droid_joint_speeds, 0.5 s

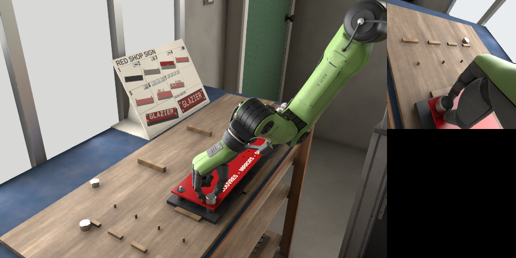R joints 8 22 116 -94 38, 487 -307 66, 0 0 -100, 82 -57 0, 5, tips 11 32 124, 17 60 125, 7 44 72, -10 42 64. Torso joints 739. Base. Camera 982 127 579, -63 -63 -45, -71 71 1

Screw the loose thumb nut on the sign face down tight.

[0.00, 0.00, 0.00, 0.00, 0.00, 0.84, -0.016, -0.036, 0.006, 0.004, 0.036, 0.009, 0.000, 0.000, 0.000, 0.000, 0.000, 0.000, 0.000, 0.000, 0.000, 0.000]
